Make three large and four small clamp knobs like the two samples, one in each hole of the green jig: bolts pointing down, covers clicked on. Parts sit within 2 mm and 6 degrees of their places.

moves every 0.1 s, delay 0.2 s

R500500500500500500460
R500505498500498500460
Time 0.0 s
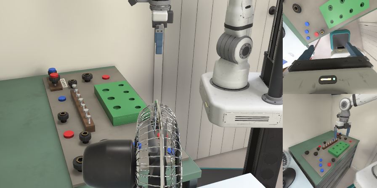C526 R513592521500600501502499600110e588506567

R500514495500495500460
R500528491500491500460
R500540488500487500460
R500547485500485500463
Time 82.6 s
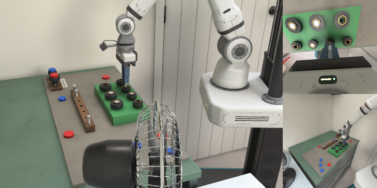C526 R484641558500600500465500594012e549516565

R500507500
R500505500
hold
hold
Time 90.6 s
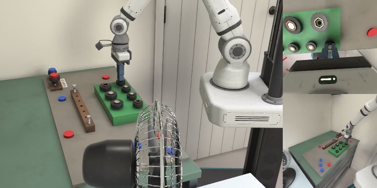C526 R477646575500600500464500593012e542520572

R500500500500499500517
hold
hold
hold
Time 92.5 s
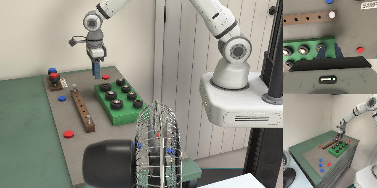C526 R449640569500600500465500594029e529529570

R464507492
R475507495
R484507497
R493505498
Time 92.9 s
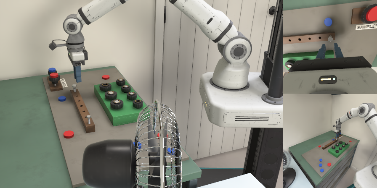C526 R432643565500600500465500594029e516541568

hold
hold
hold
hold
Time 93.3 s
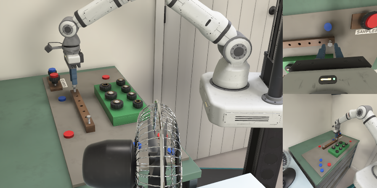C526 R429645565500600500465500594029e513545567

R500504501
R500508501
R500510501
R501507500500500500478
R501504500
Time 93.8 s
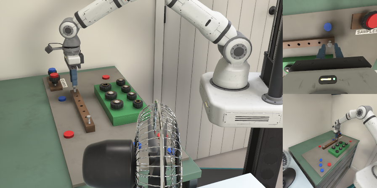C526 R429646565500600500465500594029e512546567

R500502500
hold
hold
hold
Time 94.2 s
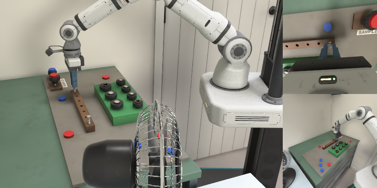C526 R429649565500600500465500594016e512547567

hold
R500494500
R500487500
R500478500
R503474500
R512472499
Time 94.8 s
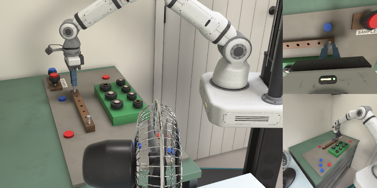C526 R429646565500600500465500594016e513546567

R525474498
R536477497
R543481497
R545484497
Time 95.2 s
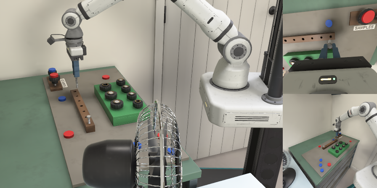C526 R434636565499600500465500594016e519538567

R545488497
R539494498
R532499498
R521504499
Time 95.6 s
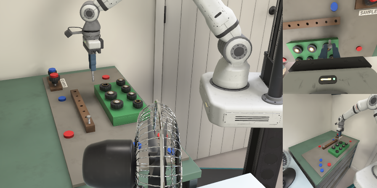C526 R452629563499600500465500594016e534525567

R511507500
R504506500
hold
hold
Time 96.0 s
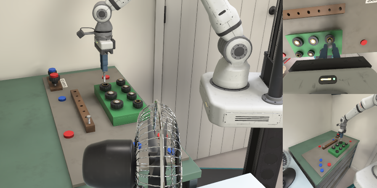C526 R462630563500600500465500594016e540521567

hold
hold
R501502500
R501505500
R501507500
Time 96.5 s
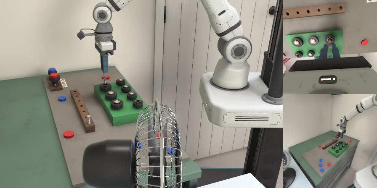C526 R462631563500600500465500594016e540521567

R500508500
R500508500
R500509500
R500512500
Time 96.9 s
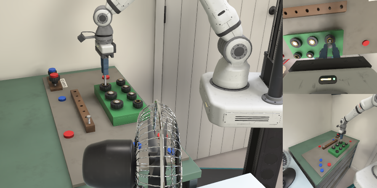C526 R462634562500600500465500594016e539522567

R501515500
R500517500
R500516500
R500514500
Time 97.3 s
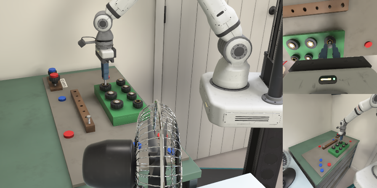C526 R462640562500600500465500594016e536523567

R501510500
R500506500
R500504500
hold
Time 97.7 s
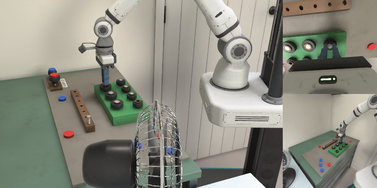C526 R462645562500600500465500594016e533525566

hold
hold
R500500500500501500517
hold
hold
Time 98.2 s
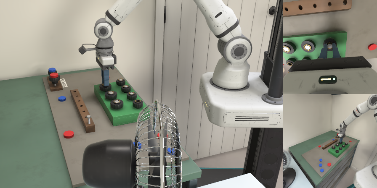C526 R462646562500600500465500594016e533526566

hold
hold
hold
hold
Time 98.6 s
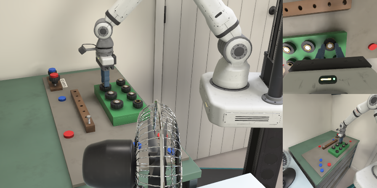C526 R462646562500600500465500594033e533526566

hold
R500495500
R500490499500500500492
R499488489
R497489477
R495492462500499500500
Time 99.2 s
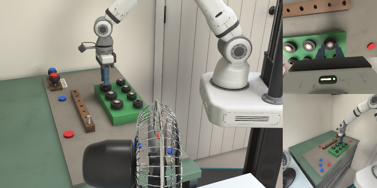C526 R462643562500600500465500594028e533525566

R493495452
R492498446
R492499444
R492501445
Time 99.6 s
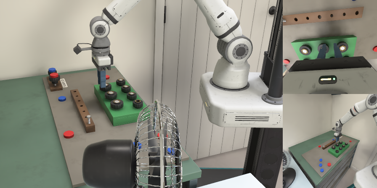C526 R460640546500600500465500594025e534526560

R492502445
R492504446
R493505448
R494506454499499500500
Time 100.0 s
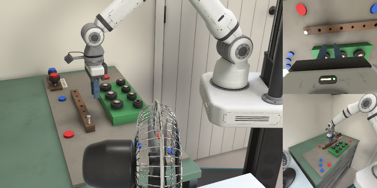C526 R456641523500600500465500594025e530530549

R495506463
R496507474
R497507484500500500500
R499504493
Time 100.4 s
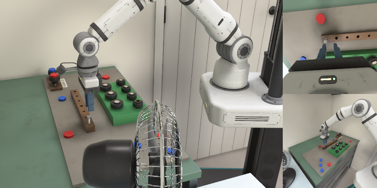C526 R453643505500600500464500593025e527537539

R500502498
hold
hold
hold
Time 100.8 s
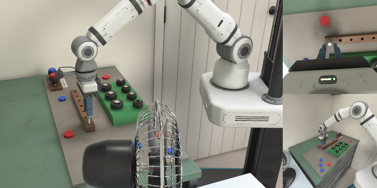C526 R453645502500600500464500593025e525540537

R500504500
R500508499500501500500
R500509499
R500507500500500500475
R500504500
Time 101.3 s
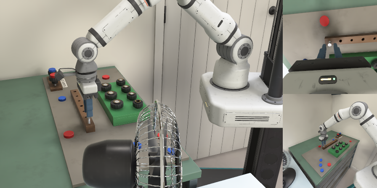C526 R453647502500600500464500593025e525540537

R500503500
hold
hold
hold
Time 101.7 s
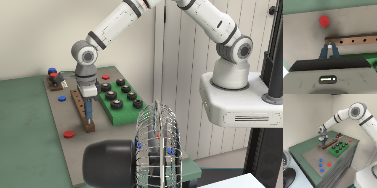C526 R453649502500600500464500593015e524541536

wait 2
R501494500
R501486500
R500478500
R502474501
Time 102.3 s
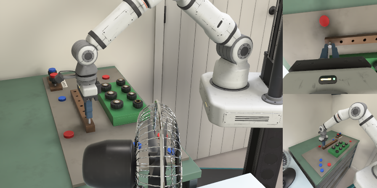C526 R453648502500600500464500593012e524541536

R513474508
R526476515
R537479521
R542483524
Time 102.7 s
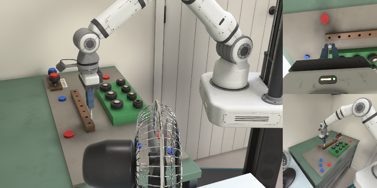C526 R456638504500600500464500593012e529536538

R545486526
R545488526
R546490526
R544493525
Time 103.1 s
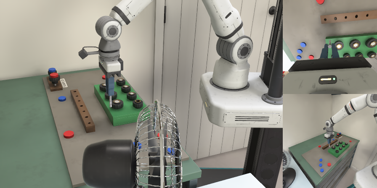C526 R474631514499600500464500593012e543523546

R539497523
R532501519
R521505512
R512507507
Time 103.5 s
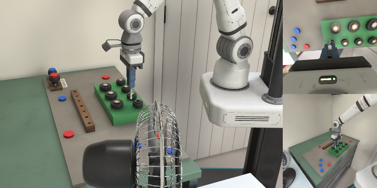C526 R491629524499600500464500593012e557514554

R505506503
hold
hold
hold
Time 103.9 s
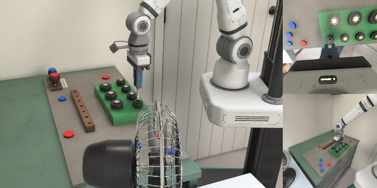C526 R496631526500600500464500593012e561512555

hold
R500502500
R500505500
R500508500
R500508500
R500508500
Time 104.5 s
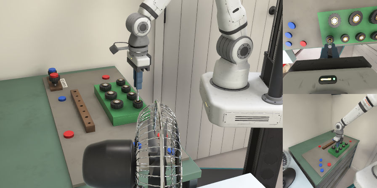C526 R496632526500600500464500593012e560513555

R500508500
R500512500
R500515500
R500517500
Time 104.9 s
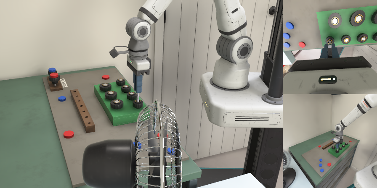C526 R496636526500600500464500593012e558514554

R500516500
R500513500
R500509500
R501506500
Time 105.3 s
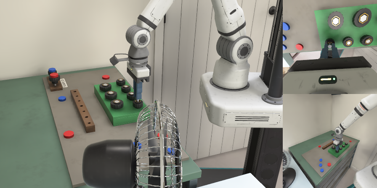C526 R496643526500600500464500593012e554516552

R501505500
hold
hold
hold
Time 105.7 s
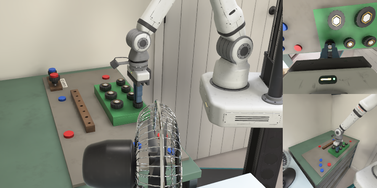C526 R496646526500600500464500593012e552517551

R500499500500500500517
hold
hold
R500500500
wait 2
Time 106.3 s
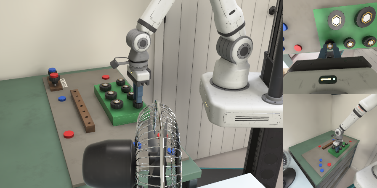C526 R496646526500600500464500593024e552517551

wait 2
R500495500
R501490499500500500519
R505489493
R510492484
